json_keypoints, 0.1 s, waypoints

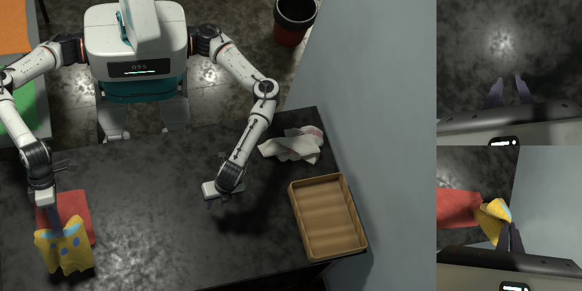R 675 -266 289, 56 9 -83, 82 12 56, 5. L 573 210 94, 0 -11 -99, -17 98 -11, 36. Base. Camera 1182 7 1882, -41 12 -90, 13 99 7
{"right": {"points": [608.2, -276.4, 388.1, 665.1, -267.5, 282.2, 685.2, -264.6, 296.1]}, "left": {"points": [573.1, 222.8, 213.6, 568.3, 237.3, 91.4, 577.9, 182.6, 97.3]}, "base": [0.0, 0.0, 0.000]}

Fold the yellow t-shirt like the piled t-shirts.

{"right": {"points": [572.0, -235.9, 388.6, 628.9, -227.4, 282.5, 650.5, -224.2, 297.6]}, "left": {"points": [572.9, 223.3, 213.9, 568.3, 237.3, 91.6, 577.6, 182.6, 97.7]}, "base": [-0.2, 0.0, 0.000]}
